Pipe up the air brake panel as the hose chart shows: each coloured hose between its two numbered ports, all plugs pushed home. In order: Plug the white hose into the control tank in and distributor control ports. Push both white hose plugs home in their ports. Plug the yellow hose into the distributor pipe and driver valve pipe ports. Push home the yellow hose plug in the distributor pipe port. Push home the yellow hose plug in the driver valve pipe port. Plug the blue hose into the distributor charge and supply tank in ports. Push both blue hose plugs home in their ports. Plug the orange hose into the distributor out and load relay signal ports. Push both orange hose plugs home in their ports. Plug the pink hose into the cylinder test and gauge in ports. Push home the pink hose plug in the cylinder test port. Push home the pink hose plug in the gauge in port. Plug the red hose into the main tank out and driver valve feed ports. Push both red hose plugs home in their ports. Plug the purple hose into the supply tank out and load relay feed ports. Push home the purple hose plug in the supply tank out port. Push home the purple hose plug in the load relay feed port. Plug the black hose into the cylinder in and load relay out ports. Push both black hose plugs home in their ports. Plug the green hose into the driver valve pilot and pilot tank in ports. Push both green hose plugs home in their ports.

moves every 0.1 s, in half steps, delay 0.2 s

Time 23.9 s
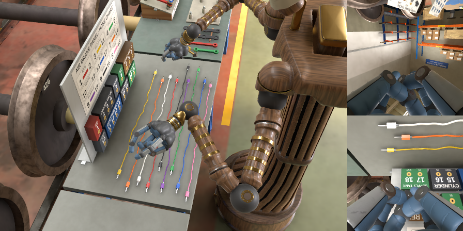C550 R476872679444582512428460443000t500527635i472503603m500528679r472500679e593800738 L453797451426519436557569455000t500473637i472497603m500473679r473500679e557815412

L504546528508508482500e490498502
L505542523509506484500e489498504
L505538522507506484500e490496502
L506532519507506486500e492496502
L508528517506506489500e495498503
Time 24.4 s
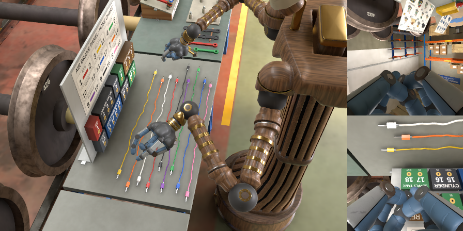C550 R476872679444582512428460443000t500527637i472503603m500528679r472500679e593800738 L453811459426535443564563455000t500473635i472497603m500473679r473500679e556814412

L509524514504504491500e495500503
L509520512504502491500e491500504
L506516511505502493500e493500504
L504512507503502495500e496498501
L505506505
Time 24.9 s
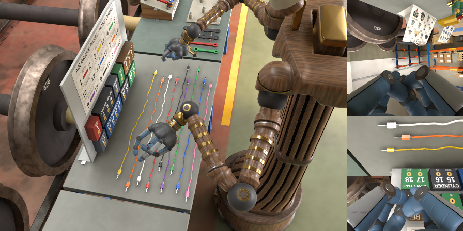C550 R476872679444582512428460443000t500527636i472503603m500528679r472500679e593800738 L454819464427545448568558455000t500473637i472497603m500473679r473500679e555814412

L504502501
hold
Lt500493486
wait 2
Lt500492486
hold
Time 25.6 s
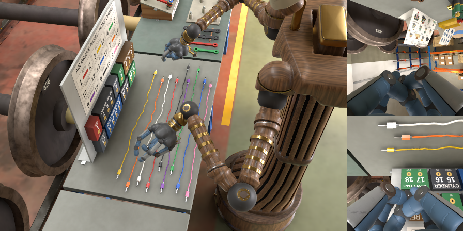C550 R476872679444582512428460443000t500527636i472503603m500528679r472500679e593800738 L455821465428546449569558456000t500473637i472497603m500473679r473500679e555814412

L502498500
L502498498
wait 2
Lt500493487
L499502506500502498500
L490512522501508496500e484492503
L477528546502518491500t500493486e475486507
Rt500507486 L464546571501526485500e461482510
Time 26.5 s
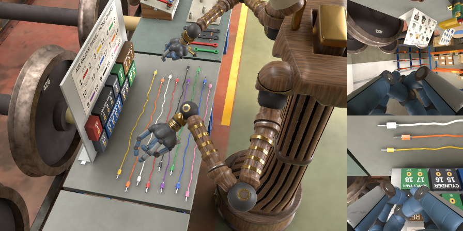C550 R476872679444582512428460443000t500527635i472503603m500528679r472500679e593799738 L454821465428547449569557455000t500473636i472497603m500473679r473500679e555814413

L458564593502534481500e452476516
Rt500507486 L460578611504540479500e447472519
L469588623507544476500t500492485e444470524
L478594627509544474500e440466527
L490594625511542473500t500493486e441464529
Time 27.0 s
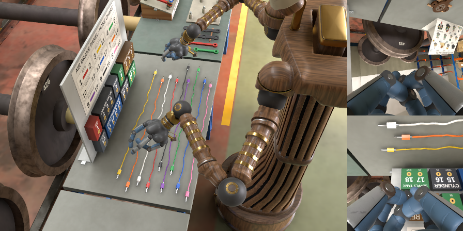C550 R476872679444582512428460443000t500527636i472503603m500528679r472500679e593800738 L444837487425558469562548439000t500473636i472497603m500473679r473500679e544808416

Rt500508485 L500590616511540475500t500493486e445466530
L509580602511534477500e451468529
L514566585512528479500e459474527
L514552567510522481500e466478524
L512536545507516486500e475482518
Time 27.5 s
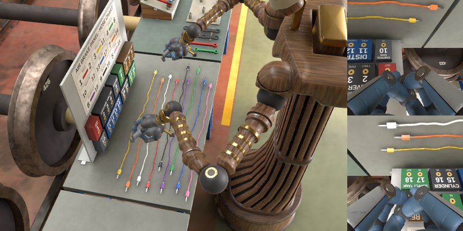C550 R476872679444582512428460443000t500527635i472503603m500528679r472500679e593800738 L441863521435576500547541422000t500473636i471497603m500473679r473500679e527798425

L510520527505510493500t500492485e484488512
L506508511503506497500
Lt500493486
hold
hold
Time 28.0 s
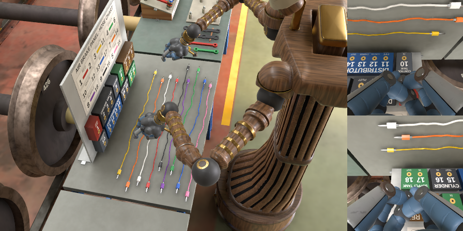C550 R476872679444582512428460443000t500527637i472503602m500528679r472500679e594800738 L443872533444582512541540418000t500473635i472497603m500473679r473500679e521795429

R502504500500510500500 L501504496500490500500
R502508500500518500500 L502508489500480500500
R500512500500526500500 L499512486500474500500
R500514500500532502500e459528482 L499516486500468500500t500492486
R502518500502534500500 L499518484500464500500
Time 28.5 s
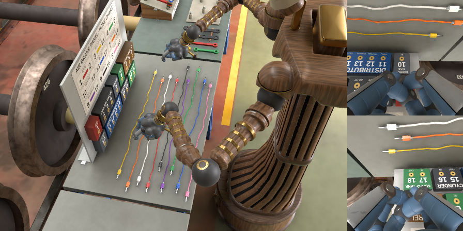C550 R476873679445582516425460448000t500527635i472503603m500528679r472500679e592802737 L443873531443582508547541422000t500473636i471498602m500473679r473500679e521797430

R502518502502534500500 L500518482500462500500e478530529
R500518500500536500500 L500518482498464500500e475526534
R500518502500536500500 L499518484498464500500t500493487e475528534
R500520502502534500500 L499516484498464500500e476528534
R500520500502534500500 L499516484500464500500e480530533
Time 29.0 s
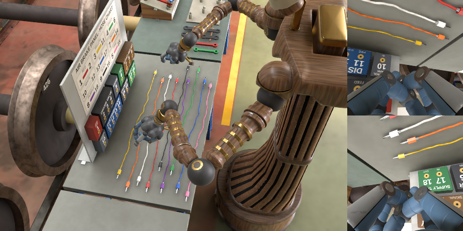C550 R476878680453582532412459475000t500527637i472503602m500528679r472500679e582810732 L443878526444582490570541442000t500473636i471497603m500473679r473500679e517805436

R502520500502536500500 L498518482500464500500t500493486e481530535
R500520502502536500500 L498520482498464500500e481530535
R498522502502534500500 L498518482498464500500e481530537
R498522502500534500500 L498520482500464500500e485530534
R500524502500536500500 L496522480500464500500
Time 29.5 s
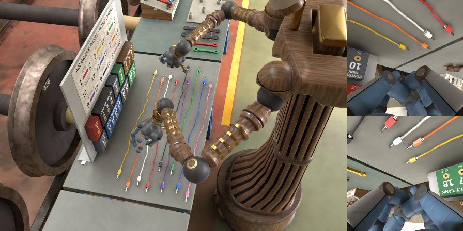C550 R476884682467582546409460506000t500527636i472503603m500528679r472500679e571819724 L442884520451582471586541469000t500473637i471498602m500473679r473500679e512813443

R500526502502536502500 L498524480498464500500t500493486
R500528502502534502500e461510469 L497526478498464500500
R500530502500534500500e458492474 L497528478500464500500
R499530504500534500500e458490474 L497530476500464500500e485510528
R499534504500534500500e459492472 L497536474498466500500e479492525
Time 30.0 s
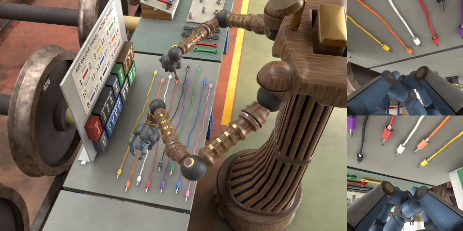C550 R476892683484582555416459536000t500527637i472502602m500528679r472500679e562827716 L441891514464582456592540501000t500473635i471497603m500473679r473500679e510822451

R499538504500534500500e461494471 L494540471498466500500e476482523
R499544504500532500500e463496471 L493546469500466500500e482494522
R501548506500528500500e468496474 L495552468500470502500e494518520
R501546506500524500500e472498475 L496552470500476502500e503530516
R501538504500516500500e481504479 L499542478502486500500e505524513
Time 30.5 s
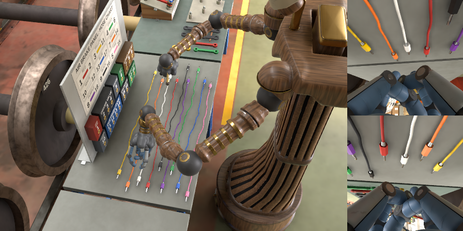C550 R476903684503582558432459561000t500527636i471503603m500528679r472500679e552825709 L439902506482582446586540532000t500473636i471498602m500473679r473500679e506822457

R500528502498508500500e491510486 L499526484502494500500t500493486
R502514502 L503512493t500493486
L504502499t500493487
R502498502500500502500
R502498500
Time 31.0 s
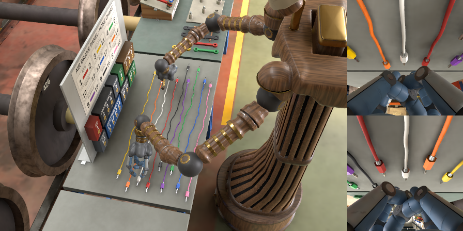C550 R476913685511582557441460570000t500527635i472503603m500528679r472500679e548826705 L439913500489582444581540543000t500473635i471498602m500473679r473500679e507827458

hold
hold
L502498500498498500500
R502498500 Lt500493486
L502498502500500500500
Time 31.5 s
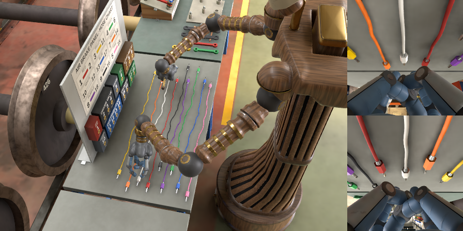C550 R476913685511582557442459570000t500527636i471503602m500528679r472500679e549826705 L439913500489582444581540543000t500473635i471498603m500473679r473500679e507827458

R502498498
Lt500493487
hold
hold
R503520505498502500500 L501518506
R502540508 L502538510
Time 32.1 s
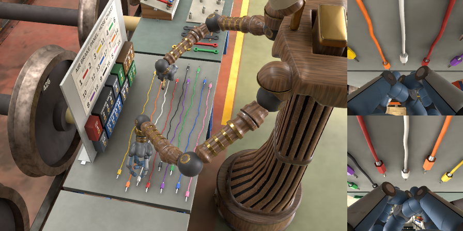C550 R475912684511582557441459570000t500527635i472503603m500528679r472500679e548826705 L439913500489582444581540543000t500473636i471498602m500473679r473500679e507827459

R501542506 L502540508
R502530502500500500500 L501530504t500493486
R504516499 L502516502
hold
L504498499500500502500t500493487
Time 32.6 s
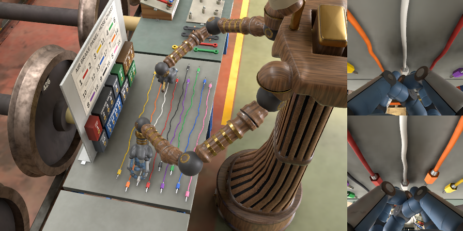C550 R475921686512582556442460571000t500527637i471502602m500528679r472500679e549830703 L438921502489582444581540543000t500473635i471498602m500473679r473500679e507832462

hold
Lm500507500r507500500
Lm500513494r513500494
Lm500515492r515500492
Lm500515492r515500492
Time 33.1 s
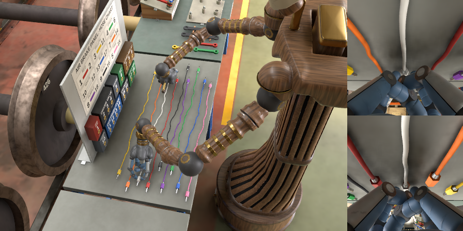C550 R476922686511582556442460571000t500527635i471503602m500528679r472500679e549831703 L439922502489582444580541543000t500473636i471498602m500474679r474500679e508832462

Lm497514492r514497492
Lt500493486m494514491r514494491
Lt500493486m492513492r513492492
Lt500493487m491512493r511491493
hold
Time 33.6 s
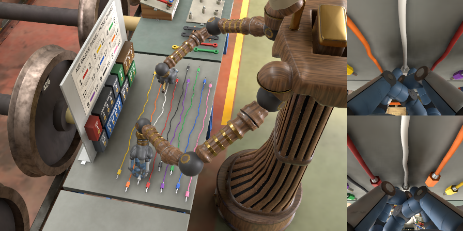C550 R476922686511582556442460571000t500527636i471502602m500528679r472500679e549831703 L439921502489582444580541543000t500473635i471498602m504484674r485504674e508832462

hold
Rm500493500r507500500
Rm500486493r514500493
Rm500485492r515500492
Rm500485492r515500492
Rm497486491r514503491
Rm494486491r514507491
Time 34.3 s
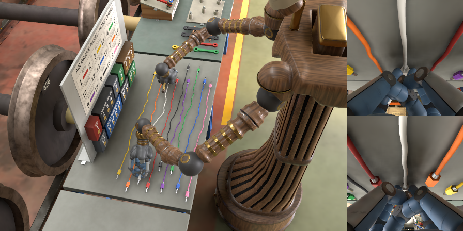C550 R476922686511582556442460571000t500527636i471503602m502519675r481498675e549831703 L439921502489582444580541543000t500473635i471497603m504484674r485504674e508832462

Rm492488492r512508492
Rr511509494
hold
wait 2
R502476500500498500500e495484503 L502476500500504500500e493484497
R503452495500494500500e497472513 L504450501500506500500e493472487
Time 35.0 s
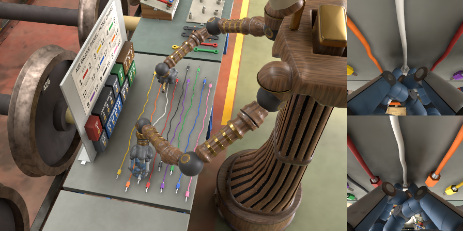C550 R476921686511582556442460571000t500527635i471503603m505516673r485496673e549831703 L439921502489582444580541543000t500473634i471497603m504484674r485504674e508832462

R507426486498490500500e498460521 L510426500502510500500e498462472
R513410473496486501500e485426526 L518412500504514499500e502456463
R518404459496482501500e472394522 L524404499504518499500e505452458
R522408448496480501500e470388514 L528406498502522500500e507446458
R522412442496478501500e475402505 L530412498502522500500e500420459
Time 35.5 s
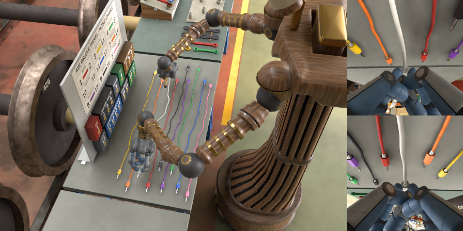C550 R477904681505583556436460565000t500528635i471503602m505516673r485496673e549820709 L441904502483583447584540536000t500473635i471497602m504484674r485504674e508824455

R522414438496476499500e475406497 L533416499504522499500e503418458
R520420432496476499500e473410489 L533420503503526497500e512436461
R519424426496474499500e476432485 L532424507503528497500e517448464
R512430422494472499500e480456482 L525430511506532499500e520454467
R503440418494470501500e477468476 L520438516506534499500e520458469
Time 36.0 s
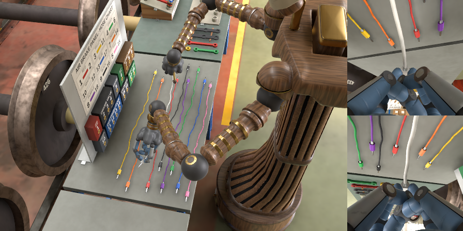C550 R482881664491585553423461550000t500528634i471503603m505516673r485496673e543791711 L449881503471585455591539515000t500473634i471497603m504484674r485504674e511805441

R495450417494468501500e471474471 L515448521506534499500e517464476
R489458419494468501500 L507456525506536499500
R485468419494470501500 L503466526506536499500
R481476422494470501500e473488467 L500472529506534499500
R477480421494470501500e472488465 L498478529506532499500
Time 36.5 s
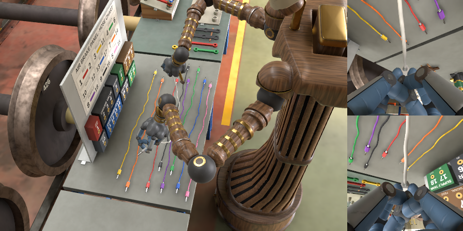C550 R480867640475587543412462527000t500528635i471503602m505515673r485496673e537781705 L452866509459587472591539486000t500473636i471498602m504484674r485504674e518793432

R473482420494468501500e472494463 L497484525506528501500e516510486
R470484418495466503500e473498461 L498488519504520501500e512518491
R470486416495466503500e474498463 L499492515504514499500e505510497
R470494418492468502500e476512466 L494496522504522499500e505502495
R467498423493470504500e482528471 L490496529506532501500e510502492
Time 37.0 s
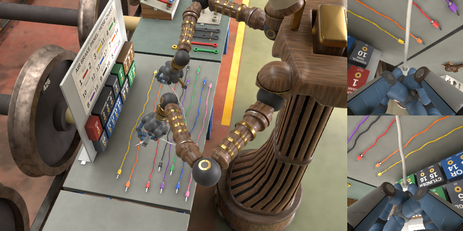C550 R472862617463588530408461500000t500528635i471503602m505516673r485496673e529778695 L451862515454588487585539465000t500472635i471497603m504484674r485504674e522793428

R462504428493470504500 L485500534506534501500e507506494
R460512429495468503500 L481508537506536501500e503506497
R452526430495468503500 L473522536506536501500
R447540434493470504500 L467536536508534500500
R441554445493474504500 L460552533506530501500
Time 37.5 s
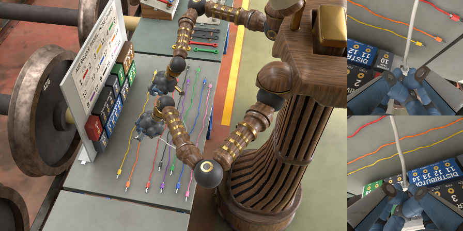C550 R461863594455588513412459475000t500528635i471503602m505515673r485496673e522783684 L446863524453588505571541443000t500473635i471498602m504484674r485504674e524793427

R439566456495476503500e487544466 L455564530506526501500
R440574470497480503500e489544468 L452574526504520501500
R441578480495484503500e494552473 L450578523504516501500
R438580487495488503500e493552467 L445578522504512501500
R433578492497490503500 L441576521502510502500
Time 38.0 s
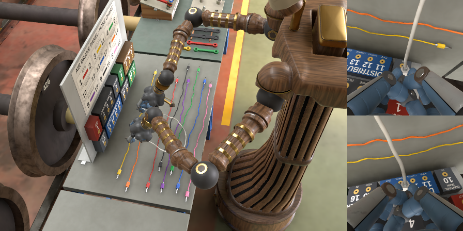C550 R443881580453588500420457458000t500528634i471503603m505515673r485496673e518793674 L433881533457588521556544429000t500473635i471497602m504484674r485504674e520802431

R428572497497490503500 L435572522500508502500e462536553
R427566503497492503500 L431564521500506502500
R433554510 L436552518500504502500
R443540512498498502500e493526459 L446540516
R458526513 L459526511500500502500
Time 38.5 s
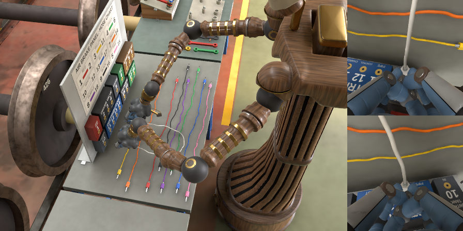C550 R423901577453588494424456451000t500528636i471503602m505515673r485496673e516806664 L414901539459588526549545425000t500473634i471497603m504485674r485504674e512812443

R473514510 L473514508
R489506506 L488504502
R499500504 L498500502500500500500
hold
hold
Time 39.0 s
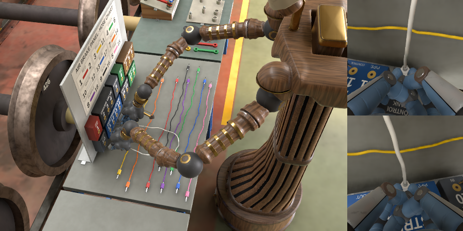C550 R414907579452588493425455451000t500528635i471503602m505515673r485496673e515810657 L406906541459587526548545425000t500473635i471498602m504484674r485504674e507816452

hold
hold
hold
R505498503
hold
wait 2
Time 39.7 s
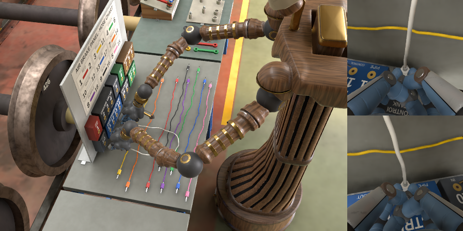C550 R414907579452588493425455451000t500528635i471503602m505515673r485496673e515810657 L406907541460587527548545425000t500472635i471497602m504484674r485504674e507816452

R498498502501500504500 L499498504501498506500
R494498501502502508500 L495500505502498510500
R492500502502502510500 L495500505502498512500e501510504
R492500502502502510500 L495498505502498512500
R495498503502502508500 L495498505502498510500
R497498503501502506500 L497500505501498506500
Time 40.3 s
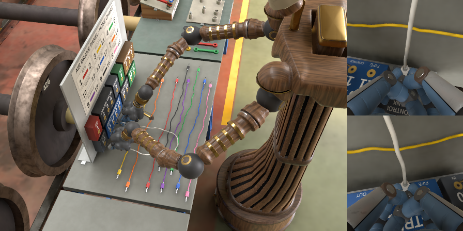C550 R412907580448585494427452451000t500528634i471503602m505515673r485496673e515811657 L404907542454585527547549426000t500473634i471498602m504485674r485504674e508818451

R495498503501502504500 L497498503
R493498506 L493498504
R491498506 L491498504
R489498504 L491496504
R487496505 L489496504
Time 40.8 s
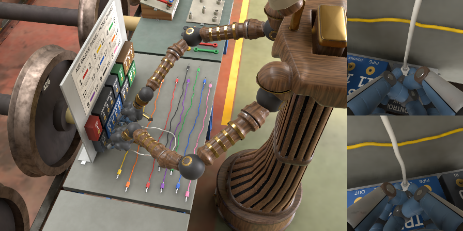C550 R410907580444583496428450452000t500528634i471503602m505515673r485496673e515812656 L402907542450582528545552427000t500472635i471498602m504484674r485504674e508820452

R487496505 L487496505
R487496507 L485498505498500502500
R485496507 L485496505
R487498507 L486498503
R490498508 L490498500
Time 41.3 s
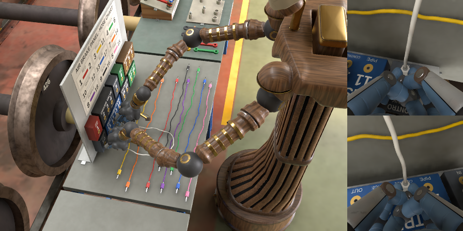C550 R406907581444583496428450452000t500528635i471502601m506514672r487494672e515812654 L398907543450582527545552427000t500473634i471498602m506486673r486506673e507820454

R495496505e498496490 L495496503
R497494503
R496496501 L497496505
L497498505
R497500503 L498500502
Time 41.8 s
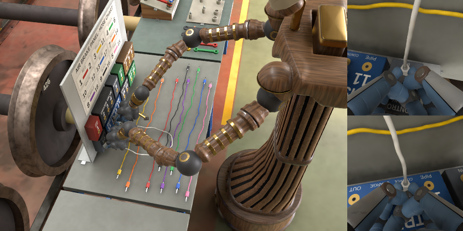C550 R404907581444583496428450452000t500528635i471503602m507514672r488494672e514811652 L396907543450582527545552427000t500473635i471498601m506487673r487507672e506820456

R497502505 L498502500
R499500504499500504500 L500500500500500502500
R501498504501500506500 L502498502501500504500
R505498503501500506500 L506498501501500504500
R508498500 L510498500501500504500
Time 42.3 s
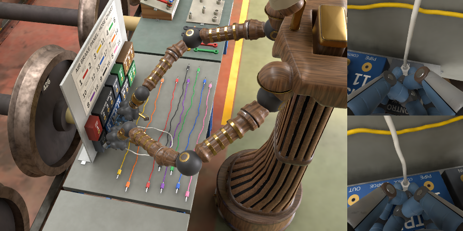C550 R404907581443582496429449452000t500528634i471502602m507514672r488493672e514812653 L396907543449582527545552427000t500473635i471498602m506487672r487507672e506820456

R509498502500500502500
R506498501500500502500
hold
hold
hold
